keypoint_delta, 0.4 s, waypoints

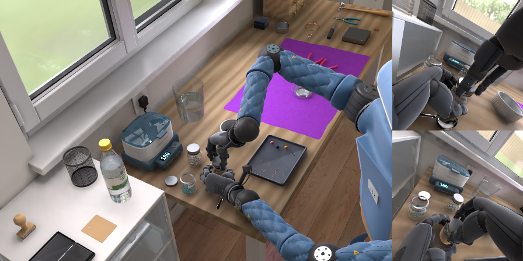R -26 1023 989, -9 99 -5, -55 -1 84, 34, tips 18 21 126, 26 72 125, 6 72 125, -13 55 121. L -26 1068 987, 12 44 89, 99 0 -14, 43, tips 16 -17 123, 26 -76 125, 6 -77 125, -14 -43 57. Camera 1847, -6 66 74, 100 10 0

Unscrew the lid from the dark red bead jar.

R497501501500499511506500477t504541486i498479494m500480493r500500500 L501501502486500501515500497t507445473i498530491m500529488r500500500
